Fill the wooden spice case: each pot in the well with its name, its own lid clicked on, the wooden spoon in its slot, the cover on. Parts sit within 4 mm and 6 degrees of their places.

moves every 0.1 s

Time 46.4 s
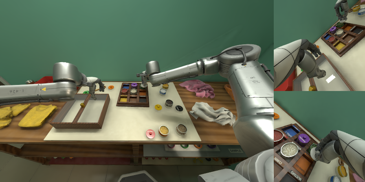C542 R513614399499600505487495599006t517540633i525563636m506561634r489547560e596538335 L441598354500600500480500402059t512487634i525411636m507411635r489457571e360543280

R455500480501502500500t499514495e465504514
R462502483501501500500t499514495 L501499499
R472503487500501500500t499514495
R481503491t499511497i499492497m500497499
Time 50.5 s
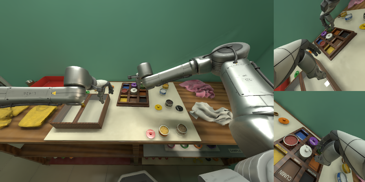C542 R507611392499600505489495599027t515530634i526573635m506572635r489545565e593536336 L458601349500600500469500405070t512492634i525405636m507406635r489457571e367546290

R553485500498499500500t498488500i500510500m500512500r500499506 L553508482500513500500e526512531
R552485500499498500500t499492500i500507500m500508500 L552507482500514500500e528509531
R551485500499498499500 L552507482500514500500e532509530
R552485500498499499500r500500501e534487473 L551508482500514499500e534511528
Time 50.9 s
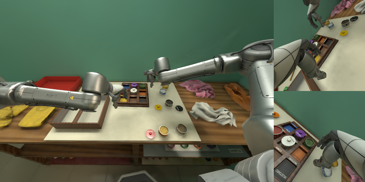C542 R526606392499600503487496599048t513518634i526583635m507583635r489544570e610531326 L477604343499600500453500412070t512492634i525405636m507406635r489457571e379550303

R551485501498499499500e531486473 L551507482500514499500
R551485500e528487473 L551506482500514499500
R548488500499499500500 L551508482500515499500
R543489500499499500500 L550507482500515499500
